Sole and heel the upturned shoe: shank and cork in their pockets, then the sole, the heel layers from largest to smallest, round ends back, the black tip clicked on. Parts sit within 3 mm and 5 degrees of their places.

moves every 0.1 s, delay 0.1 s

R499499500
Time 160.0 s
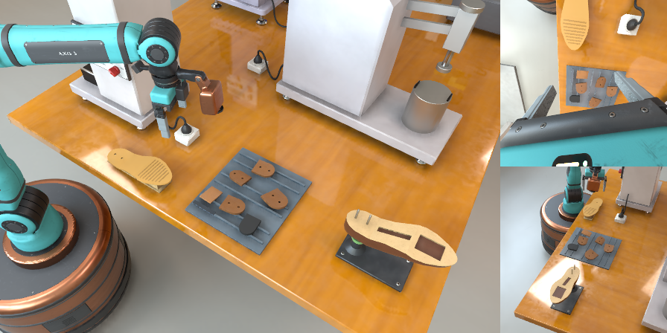C550 R451680443500600500524500597110

B503499500
B510496500
B520492500
B531488500
B541485500
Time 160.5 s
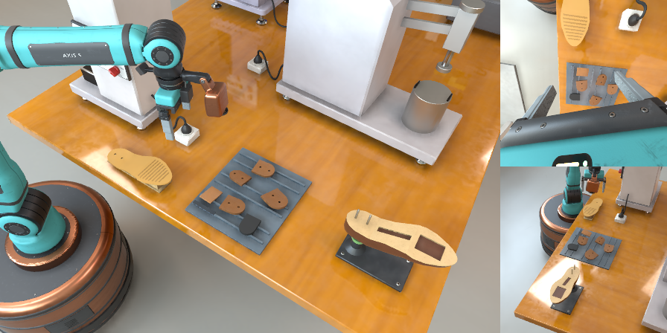C550 R455680440500600500524500597110

B550481500
B557478500
B562476500
B566475499
B569474499
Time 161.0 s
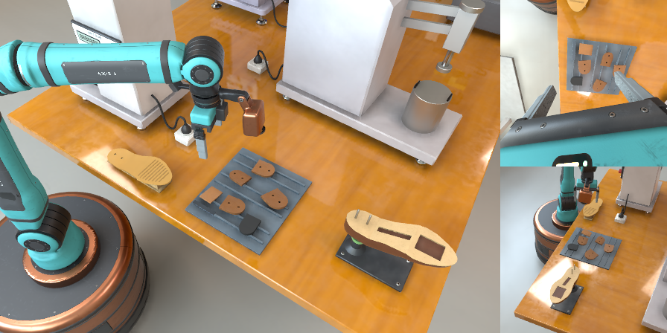C550 R479680423500600500524500597110

B570473500
B568474500
B565475500
B560477499
B554479500
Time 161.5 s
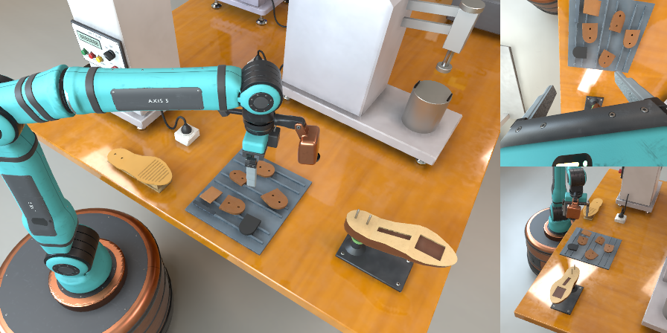C550 R506680404500600500524500597110

B546483500
B538486500
B528490500
B517493500
hold
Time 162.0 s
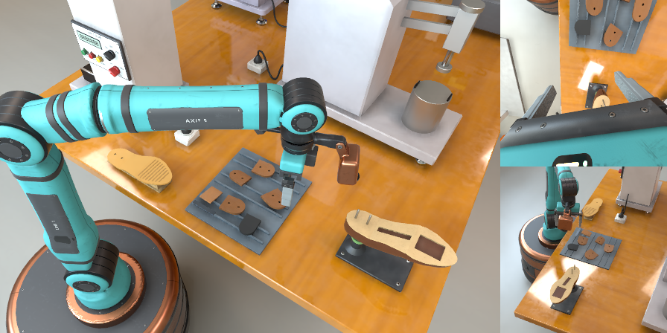C550 R525680390500600500524500597110

hold
hold
hold
hold
hold
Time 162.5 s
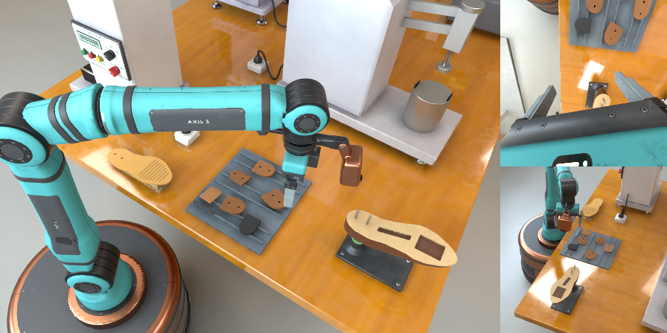C550 R526680390500600500524500597110

hold
R488508505500502500460
R476519510500504500460
R461532516500507500460
R451541521500508500460
R446547523500509500472
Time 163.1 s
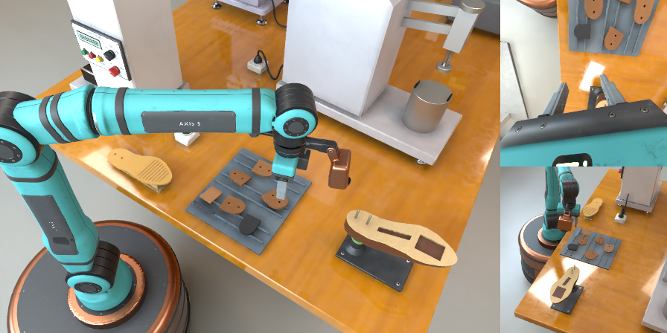C550 R520686393500600500528500596049

R443550525500510499500
R443552525500510499500
R442552525500510500500
R443553524500510500500
R444553524501510500500
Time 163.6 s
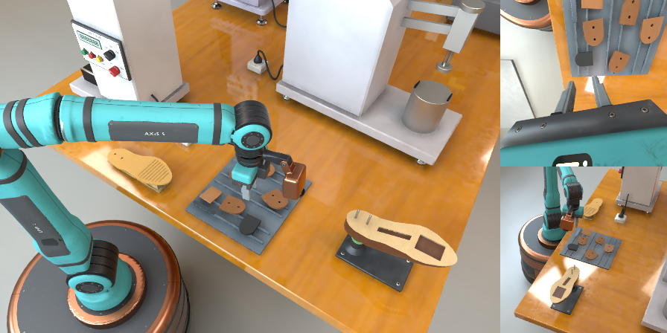C550 R499705402500600499540500592032

R444554524501510500500
R445555523501510500500
R449556522500509500500
R454555520500508500500
R464546515500506500500
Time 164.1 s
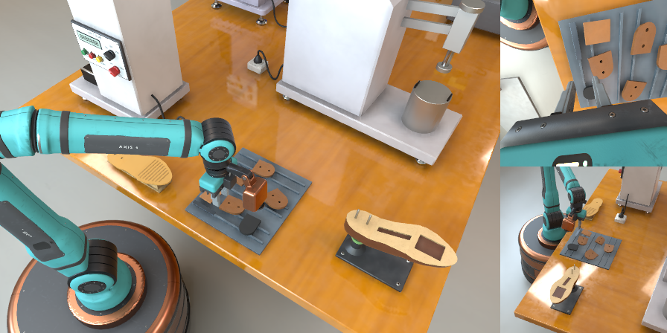C550 R479726411500600500551500586032

R475536510
R486522505
hold
hold
hold
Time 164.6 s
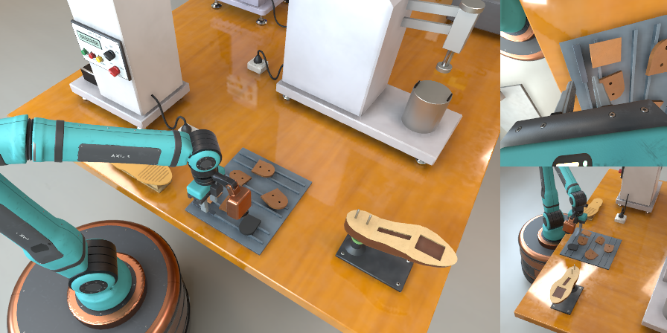C550 R472737414500600500555500583032

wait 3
R499498500
hold
hold
R499508500
R499518500
R500522500500501500500
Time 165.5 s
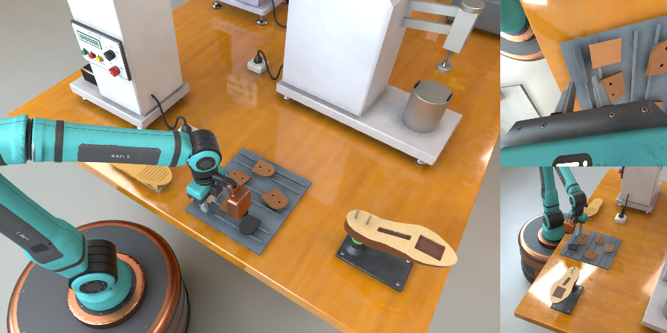C550 R472737415500600500555500584032

R500520500
R500513500
R499508500
hold
hold
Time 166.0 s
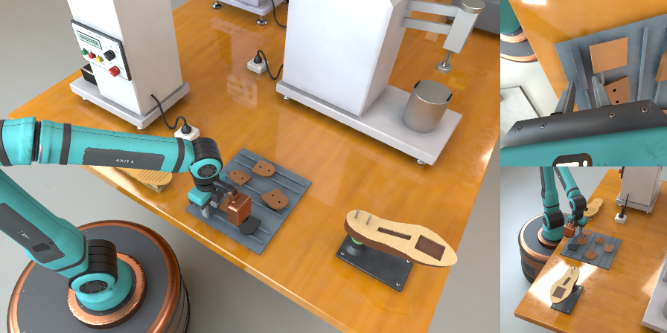C550 R472744415500600500556500583032

hold
hold
R500500500
hold
hold
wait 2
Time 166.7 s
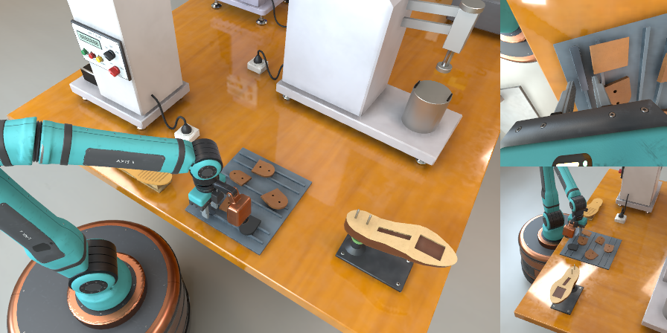C550 R472745415500600500556500583032

R499499500500500500468
hold
hold
hold
R503491499500500499500
R510476497
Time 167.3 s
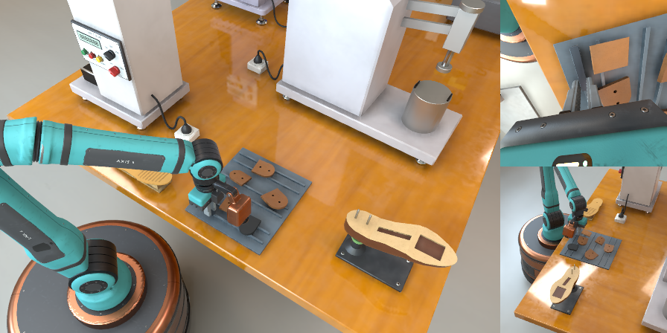C550 R472745415500600500556500583013

R522460493499500498500
R536446488498500497500
R550440484497500496500
R559438481497500496500
R565440479497500496500
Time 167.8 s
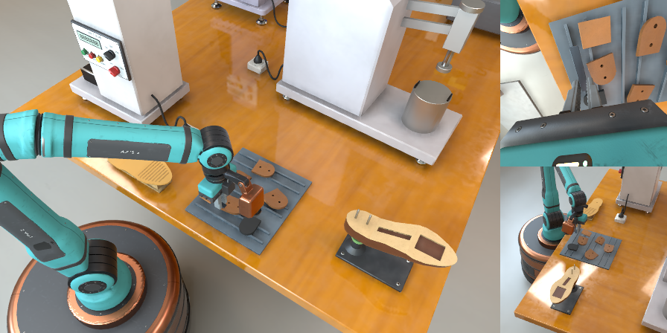C550 R483730411503600498556500583013

R568442478497500495500
R570445477496500495500
R572447476496500494500
R574449476496500494500
R575451475496500494500
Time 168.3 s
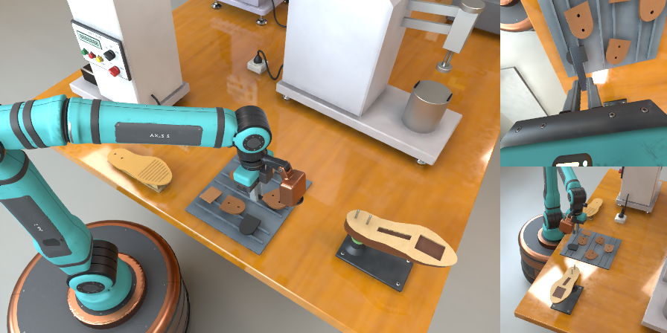C550 R508709403509599494556500583013

R576454475496500494500
R578456474496500494500
R579459474496500494500
R581462474496500494500
R582466473496500494500
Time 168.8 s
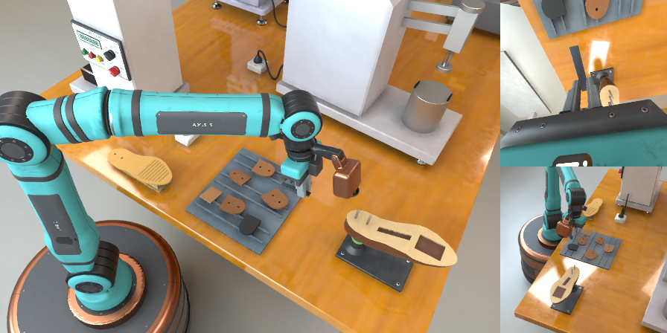C550 R537692393515598490556500583013

R583471473496500494500
R585478472496500493500
R586485471496500493500
R585499472496500493500
R582515473496500494500
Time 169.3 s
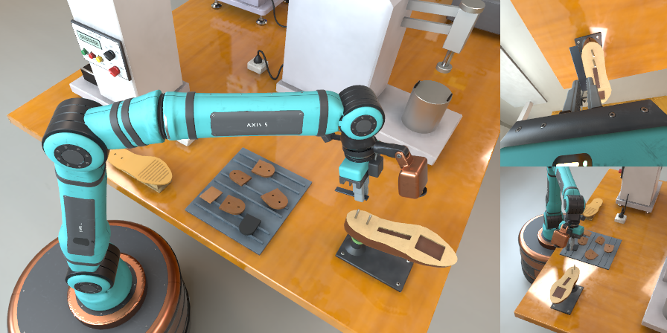C550 R569683383522596485556500583013

R572534476496500494500
R556552482
R538557488498500496500
R520551493
R509536496
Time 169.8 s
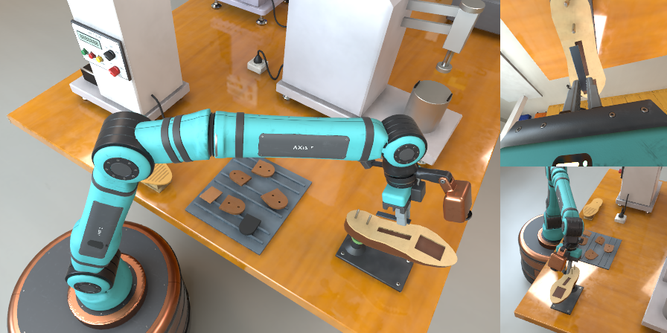C550 R592698376528594481556500583013

R502520498
hold
hold
hold
hold
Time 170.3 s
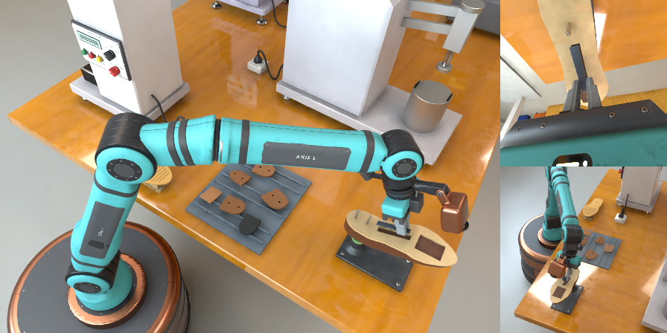C550 R594705375529594481556500583013

hold
R501504499
R502509498
R503512497
R503511497
R502508497
R501506498
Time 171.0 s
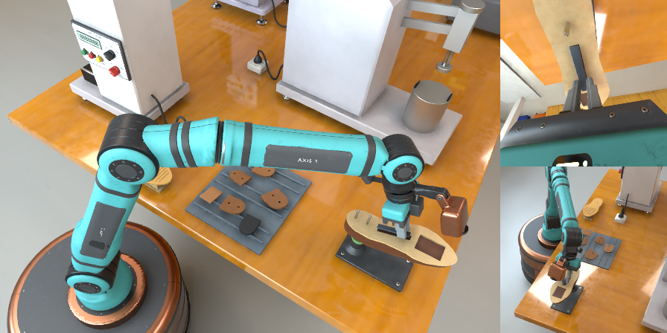C550 R595708374529594481556500583013

hold
hold
hold
R499499499
hold
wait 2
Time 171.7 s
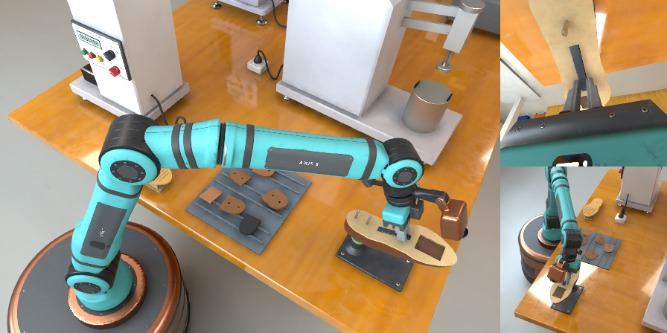C550 R595710374529594481556500583013

hold
hold
R499498499
hold
hold
R499498499500500500513
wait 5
R490485504501497501536
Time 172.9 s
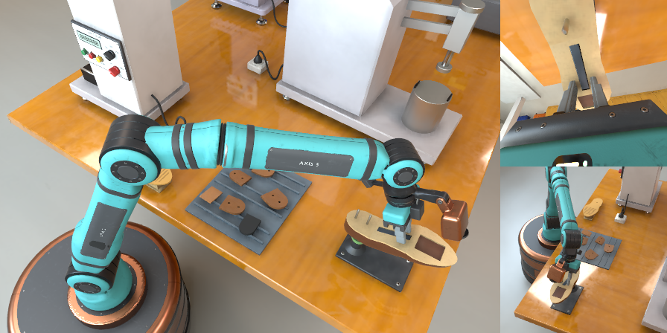C550 R595710374529594481556500583026

R479474509501493502500
R458468518502486504500
R439472527503479506500
R425483533504474508500
R418493536504471510500
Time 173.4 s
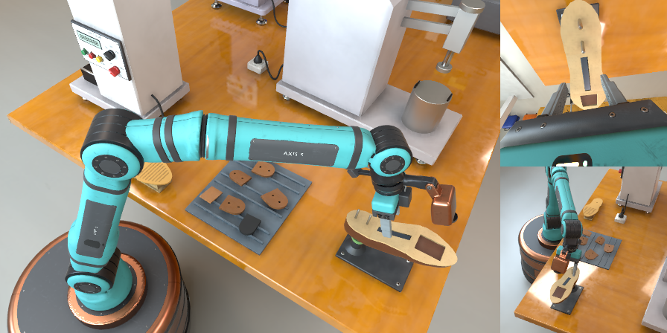C550 R584702379527595487543500590062

R415502538503470510500
R414509538502470511500
R414513539502470511500
R415516538501470511500
R415518538500470511500
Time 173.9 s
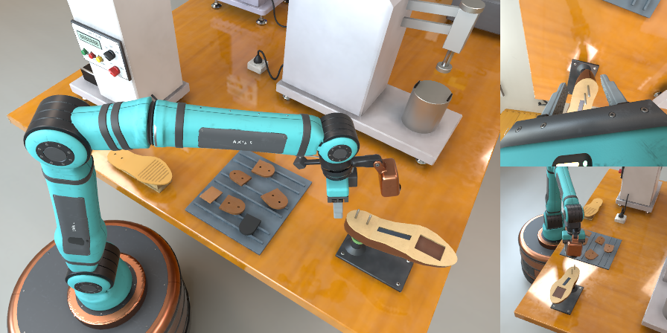C550 R553704393517598498507501600062

R415520538499470511500
R416522537499470511500
R416524537498471511500
R418526537497471511500
R418528536496471510500
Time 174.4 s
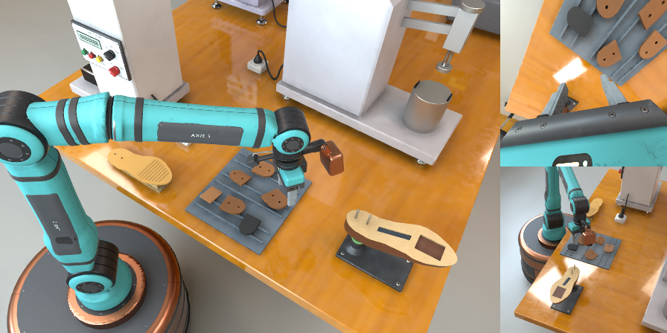C550 R523712408504600500469501595062

R419530536496472510500
R420532535495472509500
R421534535495473509500
R423537534495473508500
R428541532495475507500
